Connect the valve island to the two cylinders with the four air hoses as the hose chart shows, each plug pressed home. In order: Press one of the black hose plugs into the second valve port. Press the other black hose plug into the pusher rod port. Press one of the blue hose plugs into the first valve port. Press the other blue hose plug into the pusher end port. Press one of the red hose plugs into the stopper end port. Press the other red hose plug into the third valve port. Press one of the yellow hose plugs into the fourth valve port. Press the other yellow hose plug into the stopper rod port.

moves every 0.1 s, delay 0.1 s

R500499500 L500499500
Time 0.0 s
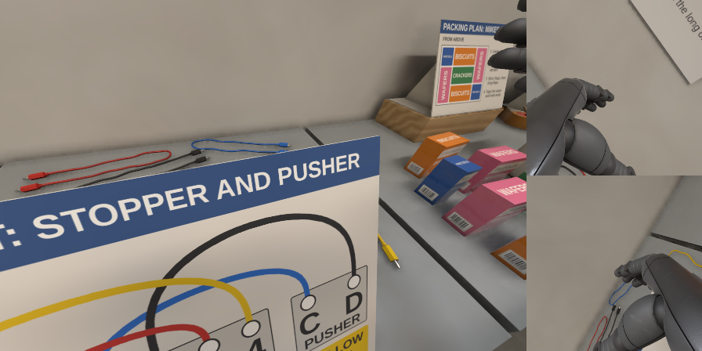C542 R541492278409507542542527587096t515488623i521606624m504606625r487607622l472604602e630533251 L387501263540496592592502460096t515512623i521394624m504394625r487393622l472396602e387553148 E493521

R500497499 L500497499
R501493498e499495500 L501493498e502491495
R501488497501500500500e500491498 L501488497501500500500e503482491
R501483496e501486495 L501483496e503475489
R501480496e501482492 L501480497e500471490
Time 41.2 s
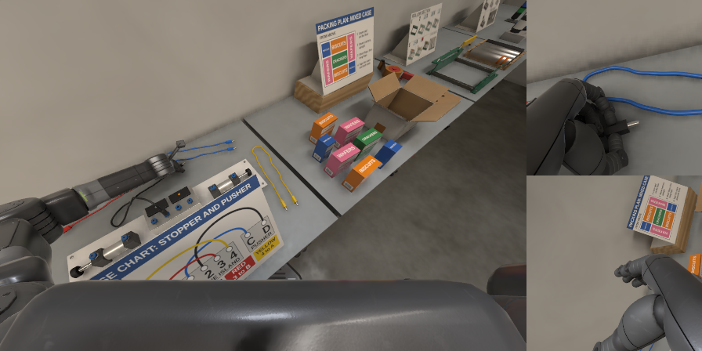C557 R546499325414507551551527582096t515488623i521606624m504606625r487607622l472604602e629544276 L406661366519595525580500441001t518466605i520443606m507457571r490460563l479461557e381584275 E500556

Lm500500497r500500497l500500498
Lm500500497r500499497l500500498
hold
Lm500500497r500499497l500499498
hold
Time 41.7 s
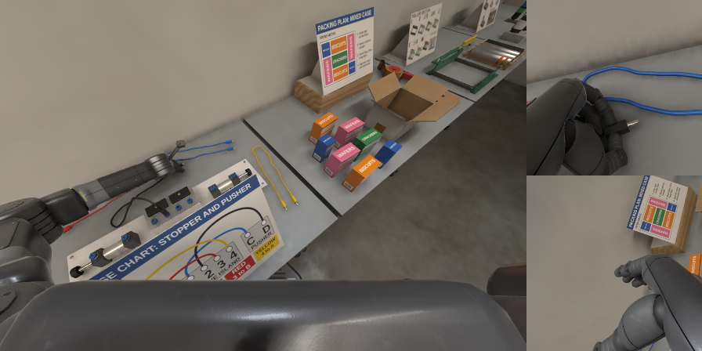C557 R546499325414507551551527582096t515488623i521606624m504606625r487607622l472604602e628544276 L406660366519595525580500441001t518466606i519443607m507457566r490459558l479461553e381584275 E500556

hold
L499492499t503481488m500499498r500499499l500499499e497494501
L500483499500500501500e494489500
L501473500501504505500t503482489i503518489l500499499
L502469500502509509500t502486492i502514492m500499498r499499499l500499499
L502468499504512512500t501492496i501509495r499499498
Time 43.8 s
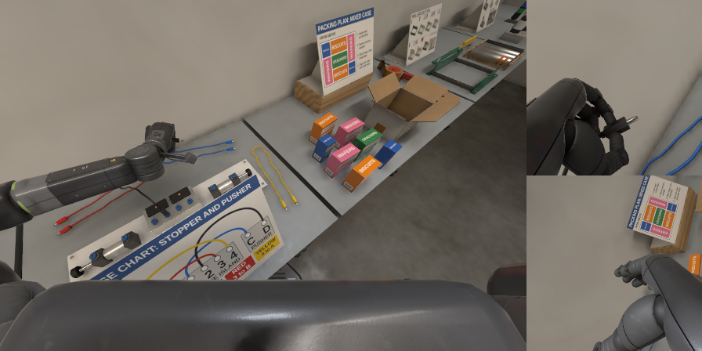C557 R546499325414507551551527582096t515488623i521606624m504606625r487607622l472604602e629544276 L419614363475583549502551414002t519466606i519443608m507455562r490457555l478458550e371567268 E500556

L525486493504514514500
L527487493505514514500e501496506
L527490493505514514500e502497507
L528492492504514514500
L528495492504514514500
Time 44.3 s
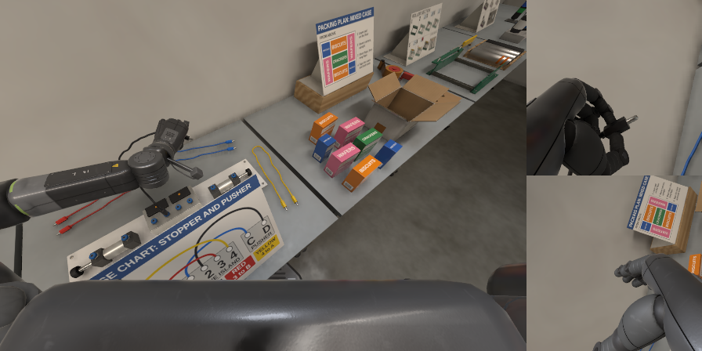C557 R546498325414507551551527582096t515488623i521606624m504606625r487607622l472604602e629544276 L432605360470570564464554424002t519466606i519443608m507455562r490457555l478458550e372566270 E500556

L529497492504515514500
L528499492504515514500
L528501491505514515500
L528504491505514514500
L528507491504514514500
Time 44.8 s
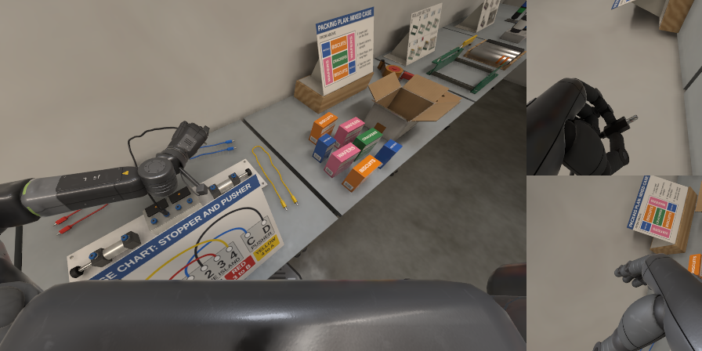C557 R546498325414507551551527582096t515488623i521606624m504606625r487607622l472604602e628544276 L447603356471557576434546440002t519466606i519443608m507455562r490457555l478458550e374568274 E500556

L526508491504514514500
L526511490504515514500e507502510
L524514490504515514500
L521516491505514514500
L518520491505514514500
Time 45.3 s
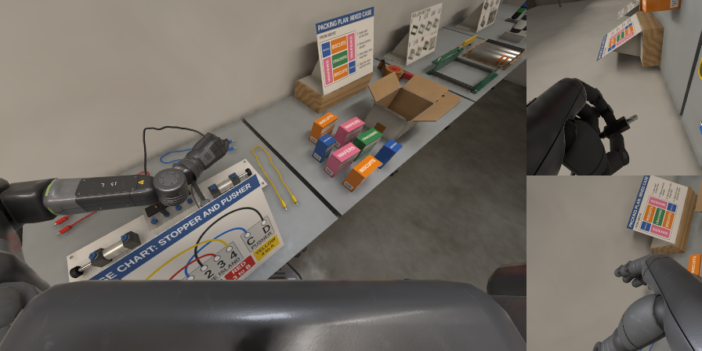C557 R546498325414507551551527582096t515488623i521606624m504606625r487607622l472604602e628544276 L461608352479545587412530463002t519466606i519443608m507455562r490457555l478458550e377570278 E500556

L517522491504514514500
L513524493504514514500
L511526494504514514500
L507528494503512512500t499492496e505504504
L505527495502509509500
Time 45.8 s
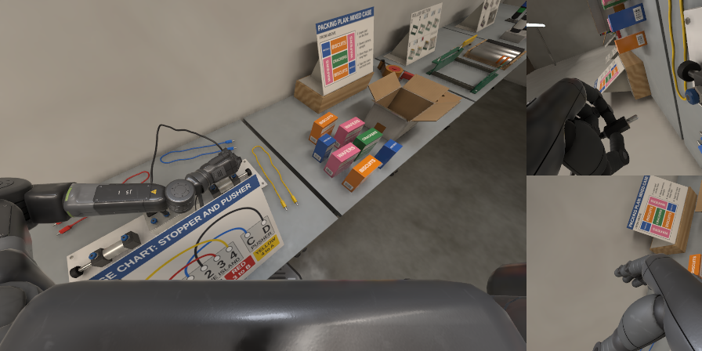C557 R546498325414507551551527582096t515488623i521606624m504606625r487607622l472604602e628544276 L469618349489534593402510485002t519466606i519443608m507455562r490457555l478458550e380573281 E500556

L503523497501505505500
L502518499
L500510500
hold
hold
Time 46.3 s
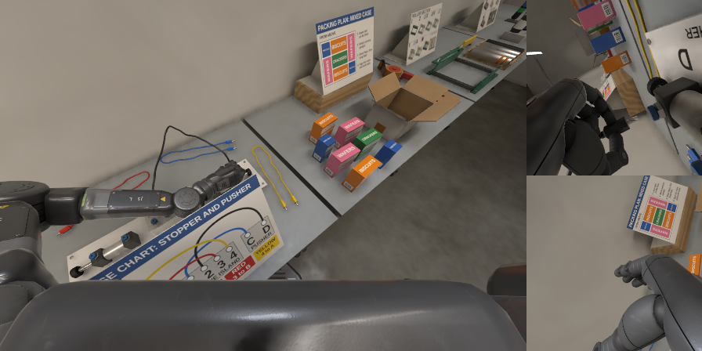C557 R546499325414507551551527582096t515488623i521606624m504606625r487607622l472604602e628544276 L471630347496531595400500496002t518466606i519443608m507455562r490457555l478458550e382577281 E500556

hold
hold
hold
hold
hold
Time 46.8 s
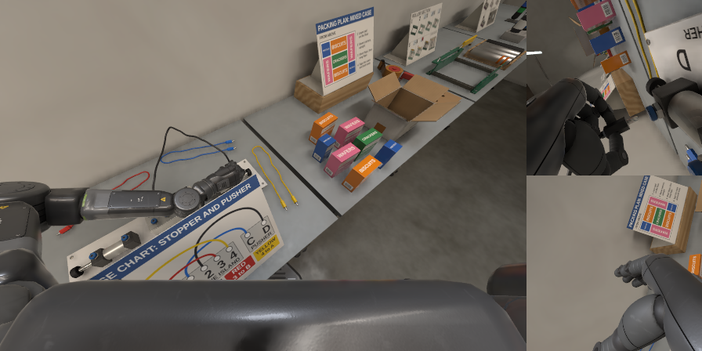C557 R546499325414507551551527582096t515488623i521606624m504606625r487607622l472604602e628544276 L471630347496531595400500496002t518466606i519443608m507455562r490457555l478458550e382577281 E500556

L500504501505500498500
L499508502508500497500
L499509501507500498500t501491496i502511494
L500504501t500492496i501510494
L500503500
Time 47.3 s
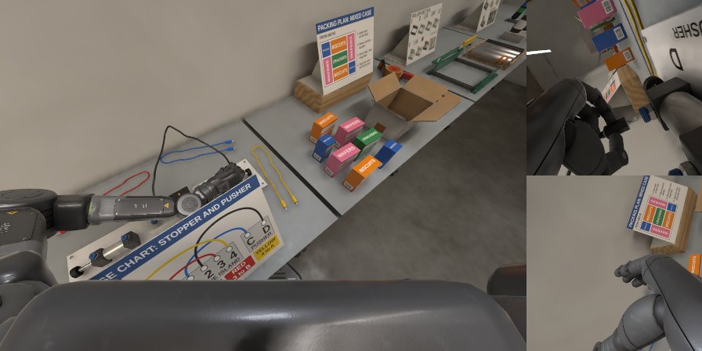C557 R546499325414507551551527582096t515488623i521606624m504606625r487607622l472604602e628544276 L471632348497524597400503496002t518466606i519443608m507455562r490457555l478458550e383581280 E500556

L500503500
L500504500
L500503500
hold
L500501500
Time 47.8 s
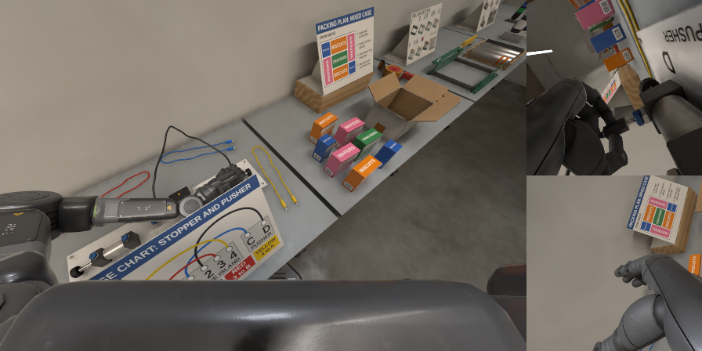C557 R546499325414507551551527582096t515488623i521606624m504606625r487607622l472604602e628544276 L471634348497523597400503496002t517466606i518443608m507455562r490457555l478458550e384583280 E500556

Lt502490495i503511493
Lt502488494i503513492
Lt502486492i502515490
Lt502484491i499515490
L498502500t503479487i503520486
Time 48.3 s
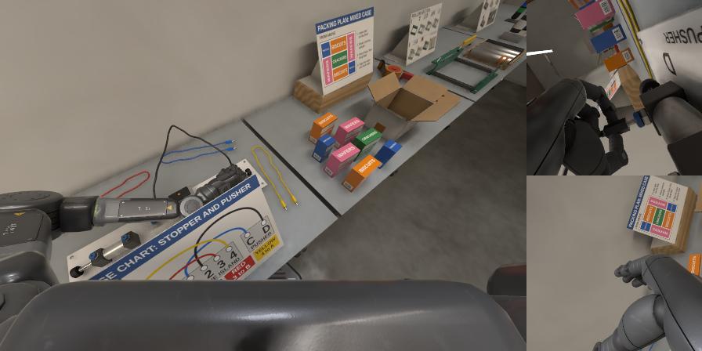C557 R546499325414507551551527582096t515488623i521606624m504606625r487607622l472604602e628544276 L471634348497523597400503496002t518466606i520443607m507455562r490457555l478458550e384583280 E500556

L498504499500500498500t504476484i504522483
L498507499500500497500
L497509500500500497500t505476484i506524483
L498510500500500498500t505476485
L498510500500500498500e503503501
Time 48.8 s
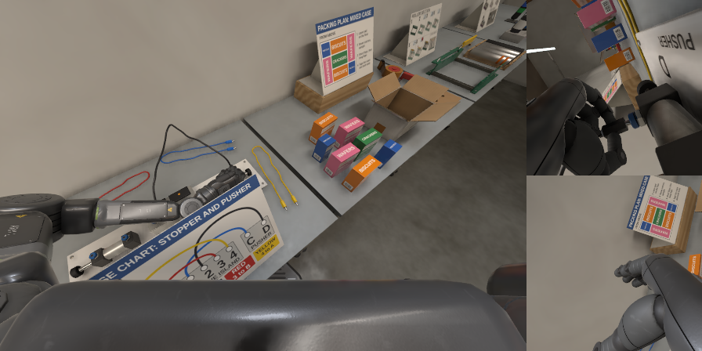C557 R546499325414507551551527582096t515488623i521606624m504606625r487607622l472604602e628544276 L471636348497523597400506496001t517465605i519443607m507455562r490457555l478458550e384584279 E500556

L498511500499500498500
L497511502499500498500
L495511502
L494511500
L493510499
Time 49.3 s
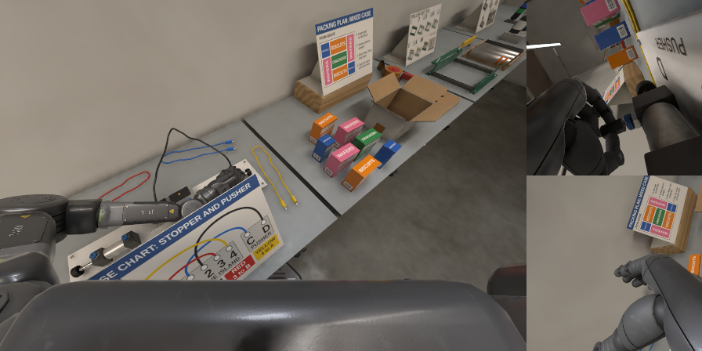C556 R546499325414507551551527582096t515488623i521606624m504606625r487607622l472604602e628544276 L471637349498523597401510496000t515464604i518443607m507455562r490457555l478458550e384585280 E500556

L494510497
L496508497
L498508497
L500508498
L501508499
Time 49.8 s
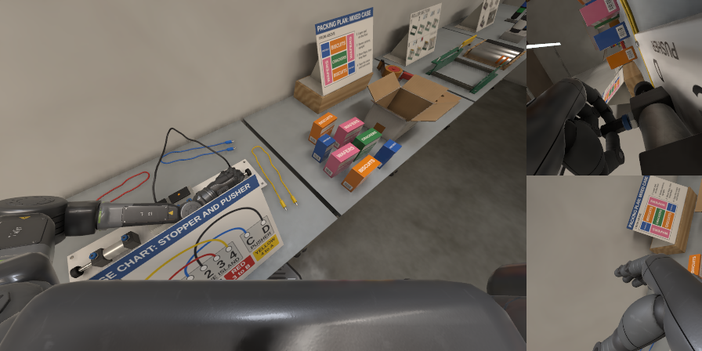C556 R546499325414507551551527582096t515488623i521606624m504606625r487607622l472604602e628544276 L470638348498523597401510496000t515463604i518442608m507455562r490457555l478458550e384586279 E500556

L500508501
L498507502
L497507502
L497507501
L497506500
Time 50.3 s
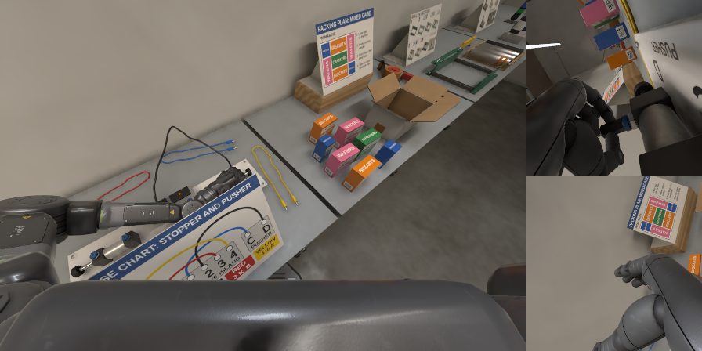C556 R546499325414507551551527582096t515488623i521606624m504606625r487607622l472604602e628544276 L471638349498523597401510496000t515463604i518442608m507455562r490457555l478458550e385586280 E500556

hold
hold
hold
L498503500500500503500
L500499500500500505500
